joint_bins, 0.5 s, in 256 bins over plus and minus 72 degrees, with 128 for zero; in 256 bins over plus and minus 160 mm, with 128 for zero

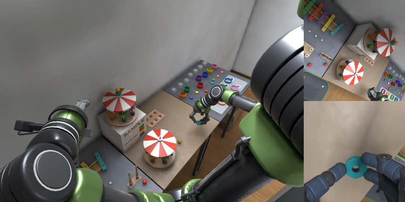R joints 16 -13 88 37 -54 111, 398 -257 75, -1 -1 -100, -82 -58 1, 19, tips 0 -18 145, 12 17 146, -12 18 146. L joints 51 12 135 86 -107 130, 437 368 562, 52 -27 -81, 44 -73 52, 126, tips 0 75 145, 12 -74 147, -12 -74 147. Torso joints 808. Base. Camera 123 457 934, 48 -53 -70, -75 -67 0

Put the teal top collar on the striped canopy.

89 132 142 106 126 171 8 128 128 128 128 128 128 128 128 128 128 128 128 128 128 128 255 128 128 128 128 128 128 128 128 128 128 128 128 128
